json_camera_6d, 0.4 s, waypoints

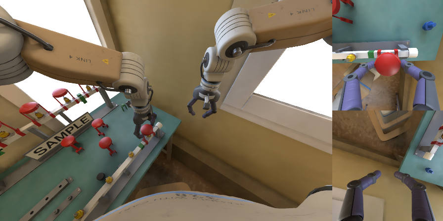R 144 15 484, 0 66 75, -95 -23 19, 30, tips 0 -23 146, 0 23 146. L -88 88 508, 0 66 75, 56 -62 55, 56, tips 0 37 146, 0 -36 146. Base. Camera 587, 0 -66 -75
{"right": {"position": [0.144, 0.015, 0.484], "rotation": [-0.297, 0.714, -0.634, -0.955, -0.226, 0.193], "gripper": 0.030, "thumb": [0.000, -0.023, 0.146], "index": [0.000, 0.023, 0.146]}, "left": {"position": [-0.088, 0.088, 0.508], "rotation": [-0.831, -0.419, 0.365, 0.556, -0.622, 0.551], "gripper": 0.056, "thumb": [0.000, 0.037, 0.146], "index": [0.000, -0.036, 0.146]}, "base": [0.000, 0.000, 0.000]}

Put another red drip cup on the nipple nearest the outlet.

{"right": {"position": [0.145, 0.016, 0.484], "rotation": [-0.301, 0.714, -0.632, -0.954, -0.228, 0.196], "gripper": 0.030, "thumb": [0.000, -0.023, 0.146], "index": [0.000, 0.023, 0.146]}, "left": {"position": [-0.088, 0.088, 0.508], "rotation": [-0.831, -0.419, 0.365, 0.556, -0.622, 0.551], "gripper": 0.061, "thumb": [0.000, 0.040, 0.146], "index": [0.000, -0.039, 0.146]}, "base": [0.000, 0.000, -0.001]}
